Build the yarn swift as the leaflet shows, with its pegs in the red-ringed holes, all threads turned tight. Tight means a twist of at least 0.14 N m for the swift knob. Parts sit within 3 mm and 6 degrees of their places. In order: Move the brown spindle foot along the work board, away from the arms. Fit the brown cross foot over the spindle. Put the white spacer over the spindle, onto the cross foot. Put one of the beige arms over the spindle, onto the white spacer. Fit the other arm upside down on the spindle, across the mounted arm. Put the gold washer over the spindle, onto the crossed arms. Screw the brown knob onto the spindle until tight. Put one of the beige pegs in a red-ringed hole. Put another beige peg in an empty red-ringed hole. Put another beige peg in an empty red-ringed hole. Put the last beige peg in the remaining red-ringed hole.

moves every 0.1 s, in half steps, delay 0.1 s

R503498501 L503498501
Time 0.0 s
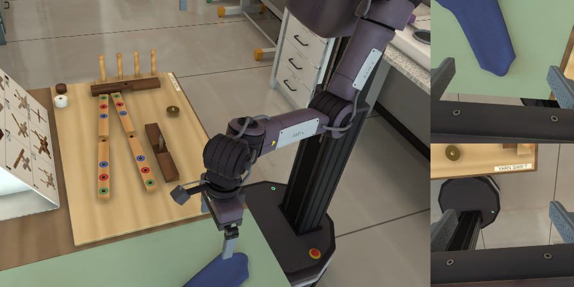C542 R480632561500600500462500593110e520531618 L517676378500600500463500593110e581638438

B500497504
B500490515
B500481529
B500471543
B500463554
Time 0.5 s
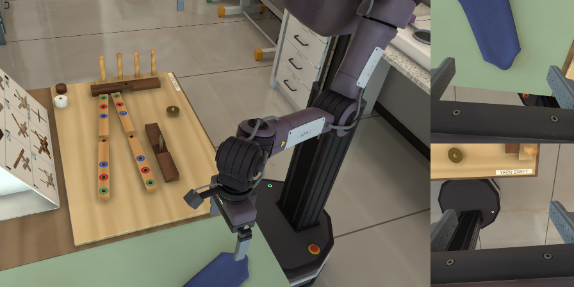C542 R475631557500600500455500589110e510531618 L526677378500600500455500589110e585638444

B501457563
B502454569
B502452572
B502453571
B502455568
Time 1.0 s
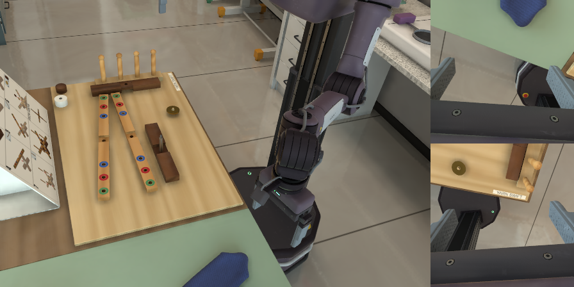C542 R459632548500600500434500575110e477531614 L554676387500600500434500575110e594638466

B502460561
L503500501 B501466552
B500474540
B500482527
B500492512
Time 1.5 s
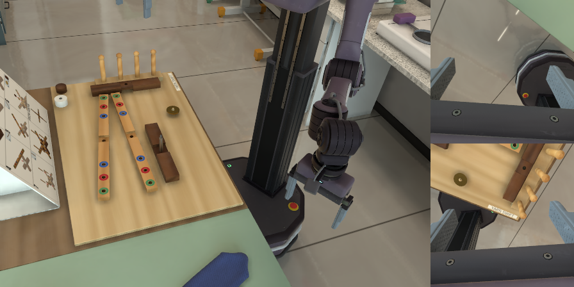C542 R449632538500600500421500562110e455531606 L572676397500600500421500562110e598638481

hold
hold
R504500500 L503502501 B500500501
R500512504e499512494 L502510503e498510497
R498526505e499528494 L499524503e498526497
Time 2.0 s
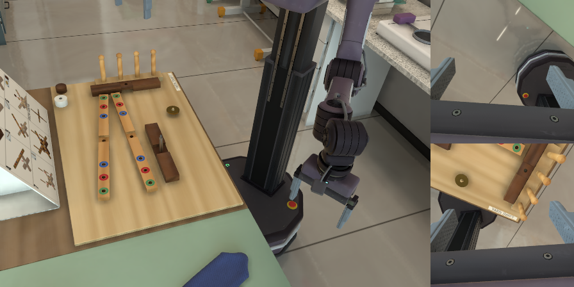C542 R450633537500600500421500561110e455531606 L574678397500600500421500561110e598639482

R497540504e499540494 L499538503e496538497
R501550502e497544490 L499548503e495542498
R503548501e497542490 L503550501e497540499
R503544501e498540492 L503544501e496538497
R503538501e499538494 L503538501e498538497
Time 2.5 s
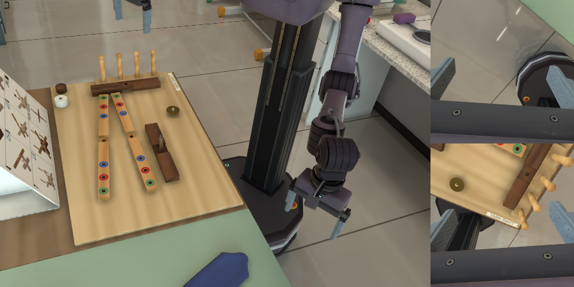C542 R449645537500600500421500561110e454543605 L573690397500600500421500561110e597651482

R504538503e500540496 L503538501e498538497
R502536503e500540496 L501536502e498538497
R501536502e500538496 L501536502e498538497
R501534502e500538496 L501534502e500538496
R501524502e503534498 L503524501e501536493
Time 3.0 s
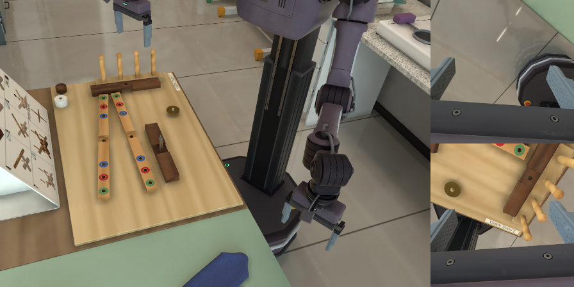C542 R449656537500600500421500561110e454554605 L573701397500600500421500561110e597662482

hold
L501500502
hold
R504502503
hold
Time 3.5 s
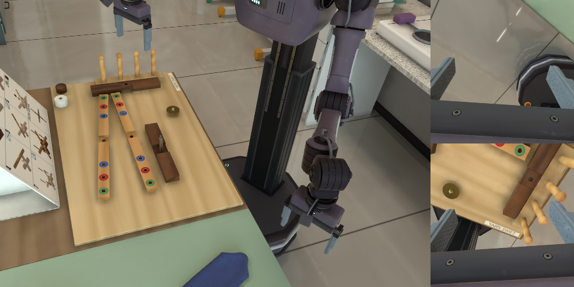C542 R449657537500600500421500561110e455556606 L573702397500600500421500561110e598664482

R501500502
R499498503
R493498504497502502500
R484496509495502503500
R476494511492502502500
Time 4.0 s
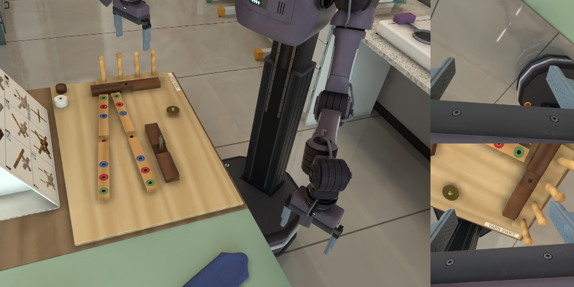C542 R447657538499600498421500562110e455558608 L573702397500600500421500561110e598664482

R472494511489502504500
R469496515487502505500
R468500516487502505500
R468504513484502504500
R474508507484500504500
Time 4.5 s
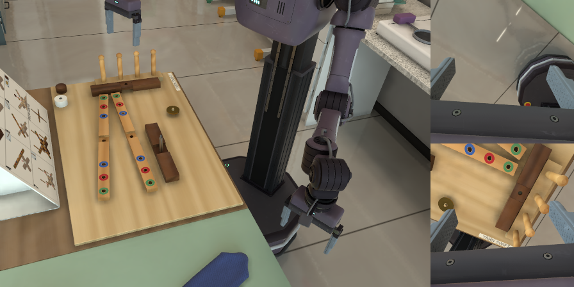C542 R439657541495599485422506563110e456567622 L573702397500600500421500561110e598664482

R480512502483496503500e499556539
R487516493483492503500e495570535
R497520483483490503500e490578524
R506522474484486504500e489578513
R515522462484482504500e486582503
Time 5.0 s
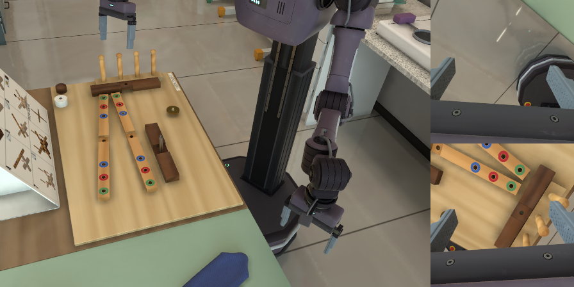C542 R436662537495595469417513555110e455585630 L573702397500600500421500561110e598664482

R524520452485478506500e482580489
R529518445488476507500e482582480
R534514442488474507500e478574469
R535508439491472508500e478564462
R535500439491472509500e478550457
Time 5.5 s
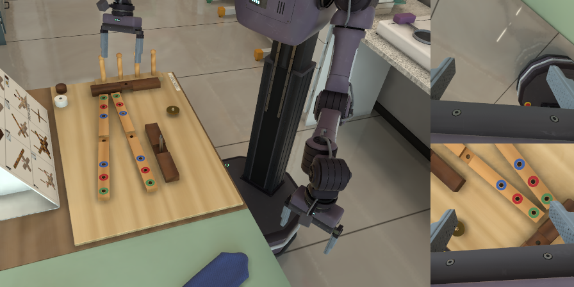C542 R443667522498591458406513532110e450604625 L573702397500600500421500561110e598664482

R536500445491474509500e482538455
R534498454494478510500e485534460
R529496461494482510500e488526466
R522496469495484507500e490518466
R516496480497490504500e492512477
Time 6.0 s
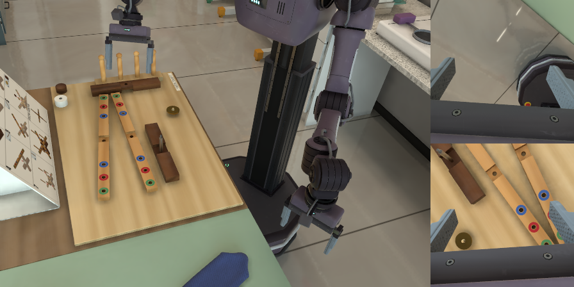C542 R450666509500588453401506512110e446611615 L573702397500600500421500561110e598664482

R509496491499494503500
R503498498
hold
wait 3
R502498503
R503496505
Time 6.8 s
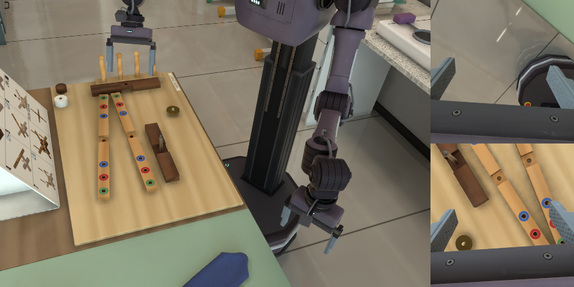C542 R451666508500588452401505509110e446612614 L573702397500600500421500561110e598665482

hold
hold
hold
hold
Le502494492
hold
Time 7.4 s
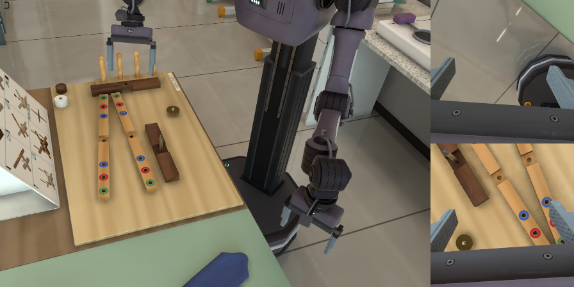C542 R451666508500588452401505509110e446612614 L573702397500600500421500561110e598664481

Le504492486
R503500498 L502496503500498500500
R510500490504496503500 L499486507500492500500e509492488
R515500482506494503500 L497482511500488500500e512494489
R511498487 L499486507500492500500e507496492
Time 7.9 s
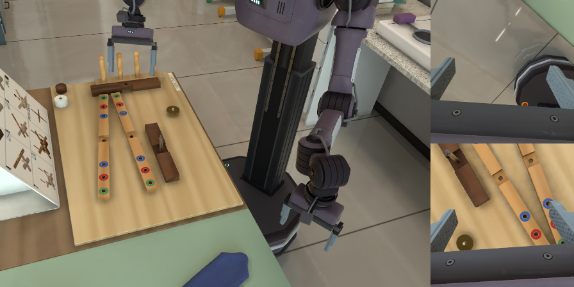C542 R453666506500589454400503507110e444614609 L573700399500600500418500557110e601663479

Le500498496
L502498503
hold
R501500502
hold
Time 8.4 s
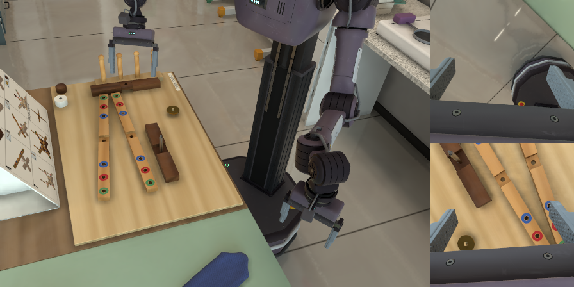C542 R453666505500589455400503507110e444615608 L573699399500600500417500556110e601663479

R502500499
R502500499
hold
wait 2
R501500502e499496498
Re499490498
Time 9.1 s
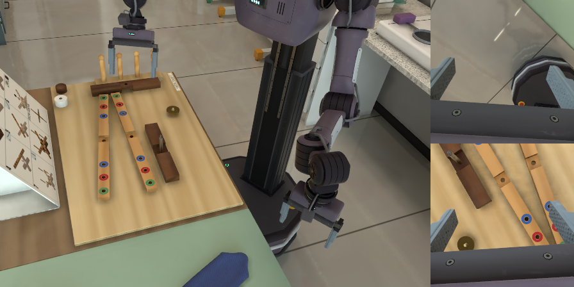C542 R453666505500589455400503507110e444614608 L573699399500600500417500556110e601663479

Re499488498 Le491486500
Re501488497 L501502502e489482504
Re502484499 Le487478505
Re502482499 Le487474505
Re502478499 Le484470504
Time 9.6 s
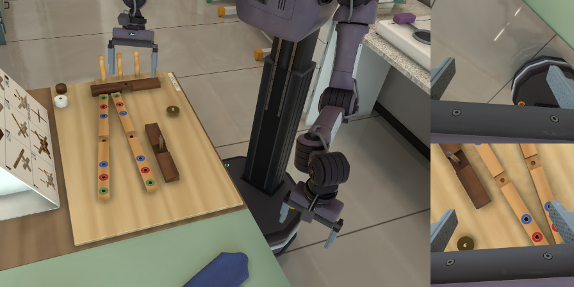C542 R453666505500589455400503507110e445610609 L573700399500600500417500556110e599658480

Re502476499 Le482468505
Re503476501 Le481464506
Re504474500 Le479462507
Re503472498 Le478460506
R504502503e503474498 Le480460505
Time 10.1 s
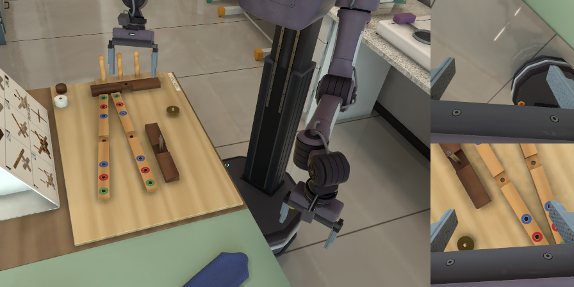C542 R453666505500589455400503507110e446602610 L573700399500600500417500556110e595648483

Re503474496 Le479458503
Re503474496 L503498501e480458502
Re504476495 Le479456500
R501498502e504476495 Le481456499
Re503474494 Le483456498
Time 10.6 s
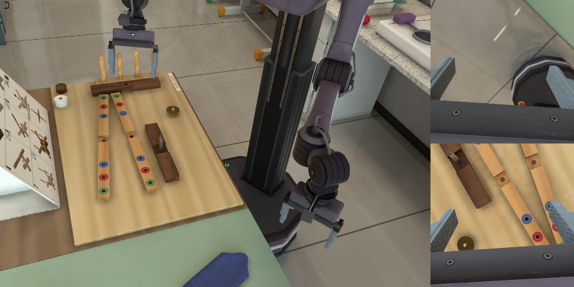C542 R453667505500589455400503507110e447594610 L573700399500600500417500556110e590637484

Re503476494 Le482454496
Re503478494 Le484454495
R504498503e503482494 L501498502e488460495
Re503486494 Le490468494
Re502490495 Le492476493
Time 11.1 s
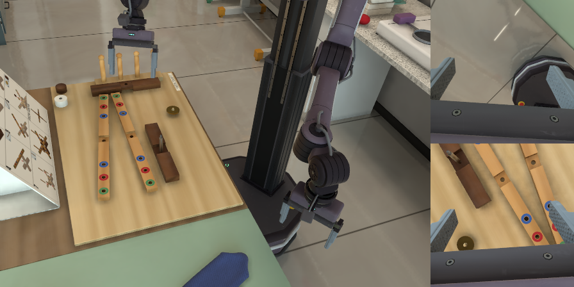C542 R453666505500589455400503507110e448588610 L573700399500600500417500556110e587627484

R501496502e501492493 L503496501e494480494
Re502496495 Le497486495
hold
R503498501
hold
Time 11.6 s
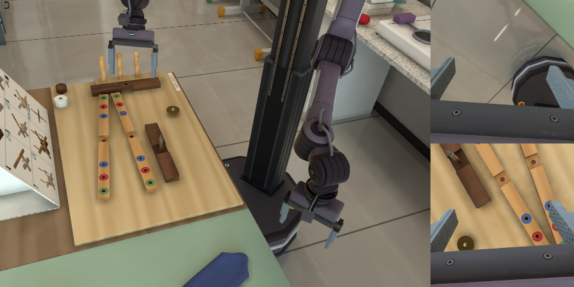C542 R453666505500589455400503507110e448586609 L573700399500600500417500556110e587624483

hold
R525512467512490505500 L500482512500488500500
R544524439521482509500 L496470518500480500500
R534514451515486506500 L497480511500486500500e510508513
R514502483 L499492503e518506508
Le520506507
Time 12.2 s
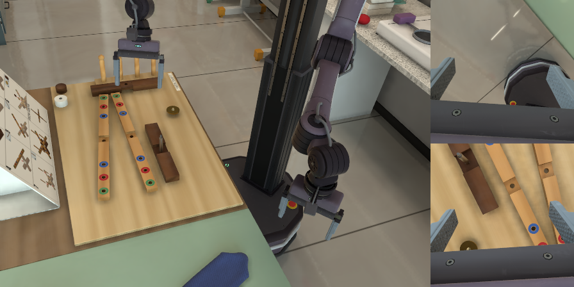C542 R459670496500593464400500498110e448594595 L572696401500600500412500548110e589626487

Le518504504
Le516504500
hold
Le511500496
Le518500495
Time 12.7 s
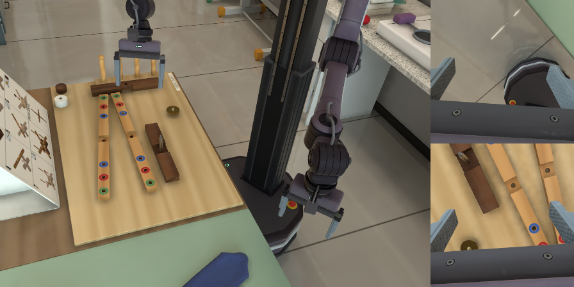C542 R459670496500593464400499498110e448594595 L572695401500600500412500548110e594628488

hold
R504498503 Le510496490
Le515494485
R509510492504496503460 L501490506500494500500
R521526472509490504460 L497476515501484502500
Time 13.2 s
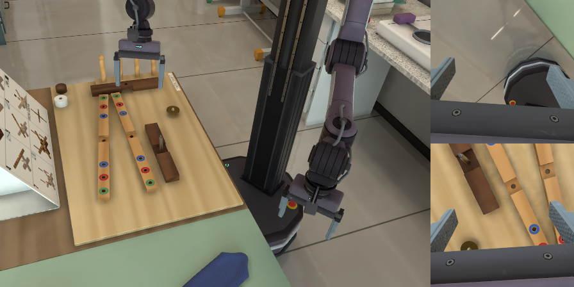C542 R459670496500593464400499498110e448595593 L572695401501600500412501547110e598628487

R530538456514488504460 L494464522501476502500
R534540454516486505500 L490456524500472500500
R535540455516486505460 L491454525500470500500
R535542455515486506472 L492452527500470500500
R535546455514484504500 L492454530500468500500
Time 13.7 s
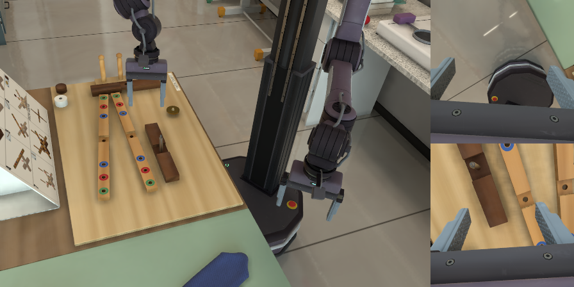C542 R467681484500597477401497485063e454602570 L570685407500600500403500525110e596631495

R535546455515486503500 L491454528500468500500
R531542457515486503500 L492454527500470500500
R529538461513486502500 L491454525500470500500e492502511
R528538464511488503500 L492456527500470500500
R528538464511488503500 L493456529500470500500
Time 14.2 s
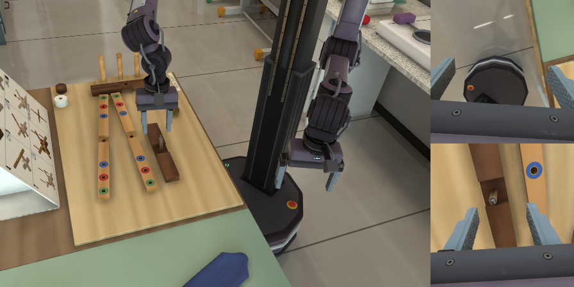C542 R476694471500600491404498471056e467603547 L567672414500600499400500495110e596632500

R525534467512490500500 L491456528501470502500
R520528470510492501500 L491458528501470502500
R514518483505494502500 L491468528502470499500
R504506495 L491480528502470499500
R498500505500500500500 L491486528500470500500
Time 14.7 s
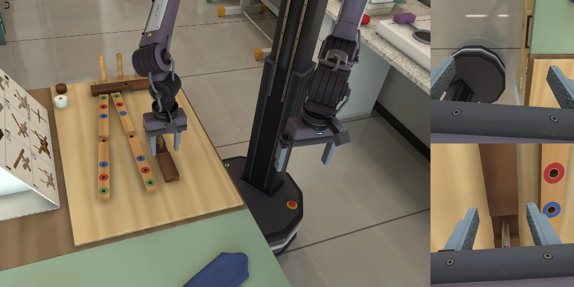C542 R482701463500600500407500463056e483600531 L565662421500600500406500466110e597633503

L489490529500470500500
L491500528500470500500
L493514525500474500500
L494524522500476500500
L494528522500476500500
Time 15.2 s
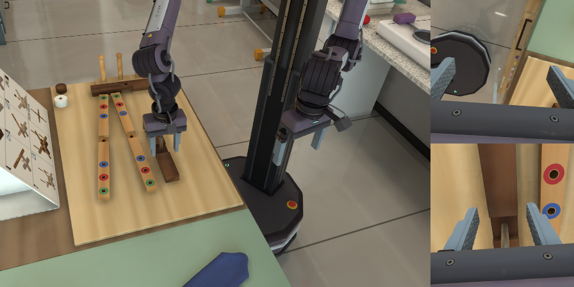C542 R481702463500600500407500463056e483600531 L563663427500600500418500442110e601634507

L494528522500476500500
L495524519500480500500
L496516514500488500500
L498506508
hold
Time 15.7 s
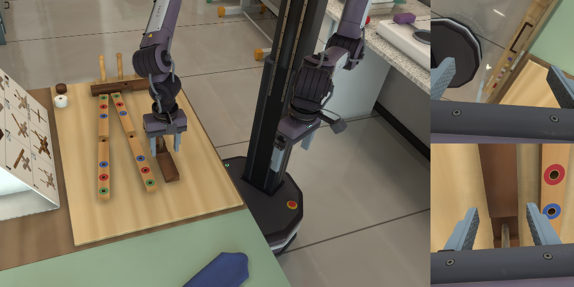C542 R481702463500600500407500463056e483600531 L561670431500600500430500429110e603634510

hold
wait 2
R500496504 L499498503
R499494507 L498496505
R499494507
hold
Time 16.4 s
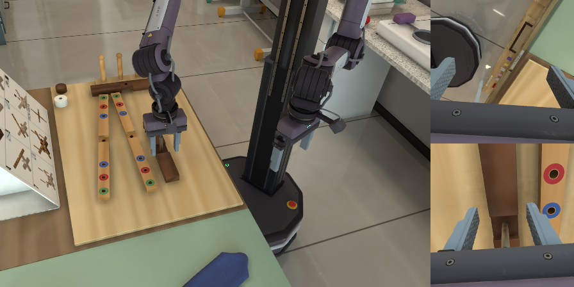C542 R481701464500600500407500463056e482600532 L561670432500600500429500429110e603634510

hold
hold
R502504503
R501514502500498500500
R501528502
R500534500
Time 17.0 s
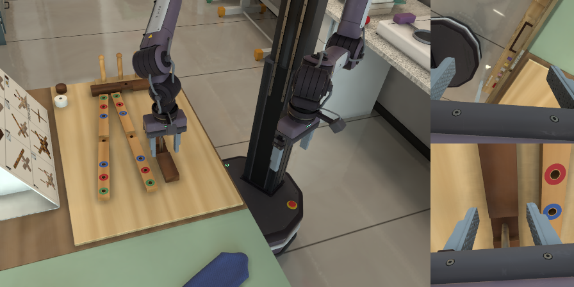C542 R481704463500600500407500462056e487600529 L561669432500600500429500429110e603634510

R501528502498500501500e556494473
R501518506498500501460e524502493
R498510513500502500460e504506503
R500502512500500500460e499504503
Re499502503
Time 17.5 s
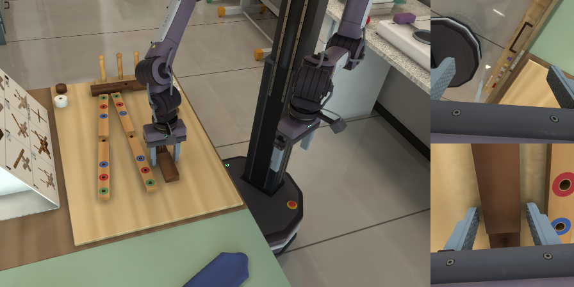C542 R481710463500600500407500463056e494600526 L561670432500600500429500429110e603634510

R501496506500500500460
R501496506500500500490 L501498502500498500500
R501496506500500500490
R501496506500500500490
hold
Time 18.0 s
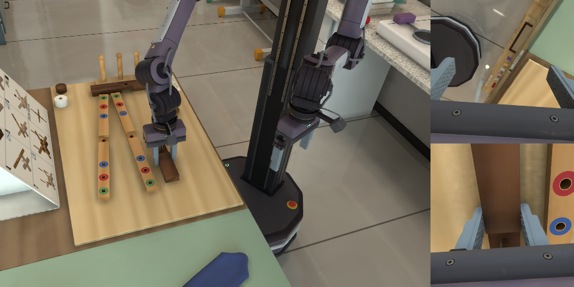C542 R481711463500600500407500462039e494600526 L561669432500600500430500429110e603634510

hold
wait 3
R499484503e484504509 L499490503
R500472504e468506516 L499480503
R500452509e447504525 L499474503
R501432511e440498527 L500476504
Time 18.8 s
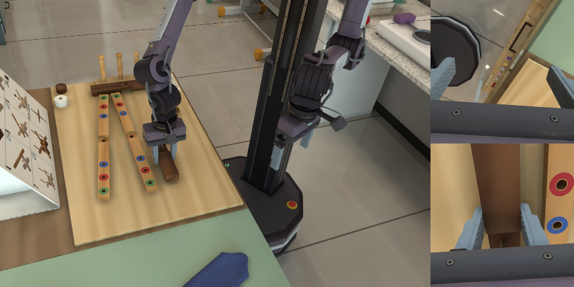C542 R481707463500600500407500462039e487601530 L561667432500600500430500429110e603634509

R500416509 L500484504
R501410506
R502406503
R501406502
R500410500e479468491
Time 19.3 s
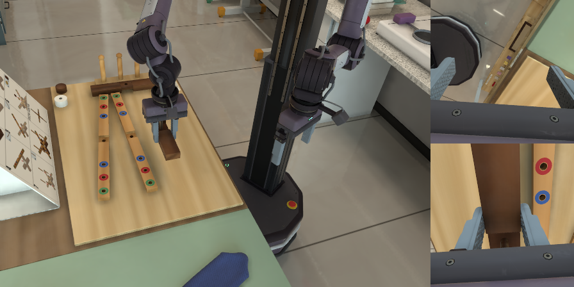C542 R481685464500600499407500462039e474598536 L561664432500600500430500429110e603634509

R502412499e469438481
R503416501e462414478
R498424505e469414481
R500444504e483438486 L500498504
R500464504e494462490
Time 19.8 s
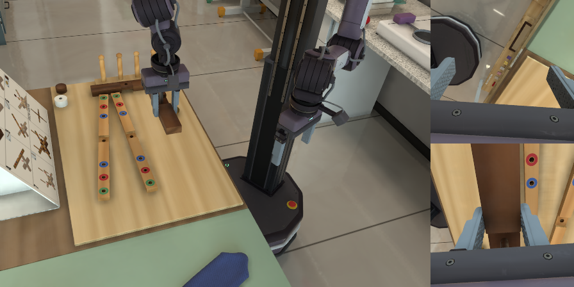C542 R481663463500600500407500462039e465581534 L561664432500600500430500429110e603634509

R500482504e499480494
hold
hold
hold
hold
hold
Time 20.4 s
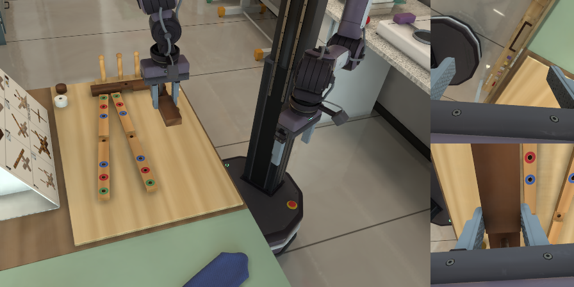C542 R481660464500600500407500462039e464578534 L561665432500600500430500429110e603634509

R501498502
hold
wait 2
R502502503e506506494 L501504502e499506494
R502514503e506516494 L501514502e499516494
R500528504e506528494 L499528503e497530495
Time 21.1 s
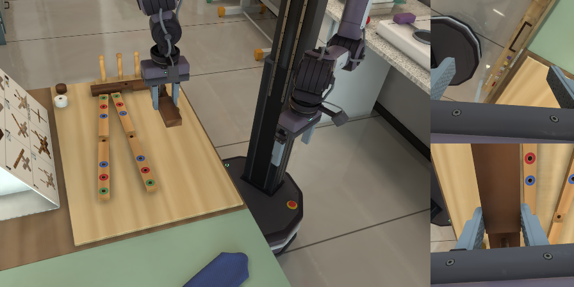C542 R481662463500600500407500462039e464580533 L561666432500600500430500429110e603635509

R499538503e506538494 L499538503e496538497
R499546503e506544494 L499548503e497540499
R500544504e506542494 L501546502e499540498
R500540504e504540495 L502540503e498540497
R502536503e506538494 L502536503e498540497
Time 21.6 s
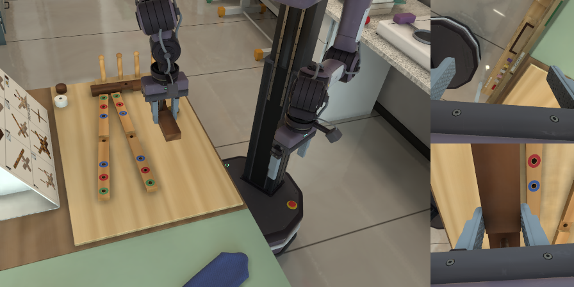C542 R481675463500600500407500462039e465591533 L561679432500600500430500429110e603646509

R502536503e506538494 L499538503e497540495
R500538504e506540494 L499538503e497540495
R499538503e506540494 L501538502e497540495
R499538503e506540494 L501538502e498540497
R502536503e504538495 L499538503e497540495
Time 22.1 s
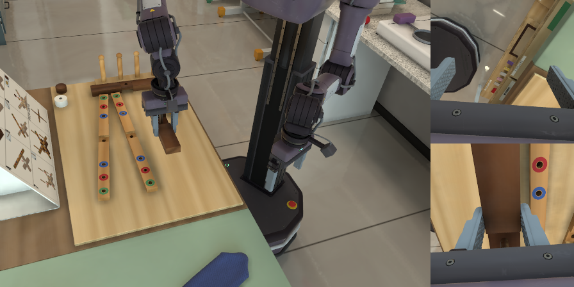C542 R481686463500600500407500462039e465602533 L561690432500600500430500429110e603657509

R500536504e504540495 L499538503e497540495
R500536504e504540495 L501538502e497540495
R500536504e504538495 L501536502e498540497
R501536502e506538494 L499536503e498540497
R499530503e504536495 L499532503e497540495
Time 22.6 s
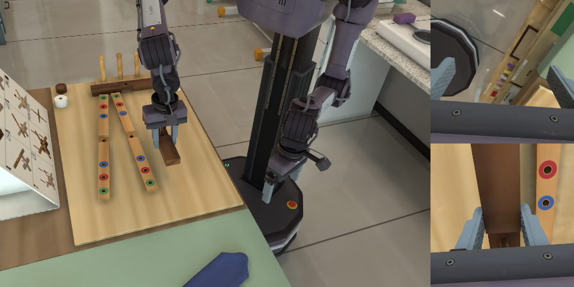C542 R481697463500600500407500462039e465613533 L561701432500600500430500429110e603668509

R500520504e503530496 L501520502e498536492
L501508502
R502498503 L500500504
hold
hold
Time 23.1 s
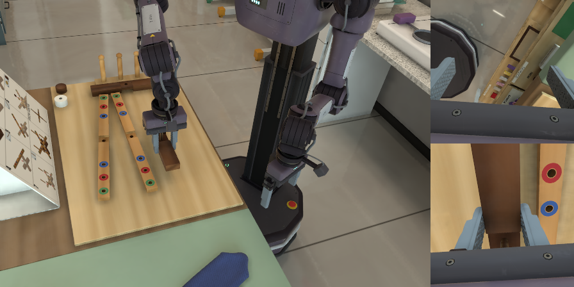C542 R481699463500600500407500462039e464617533 L561703432500600500430500429110e603673508

R499500503
R499500503501502502500 L501498502
R508498509501508502500 L501488502
R516496516500512500500 L501478502
R512498514 L499482503
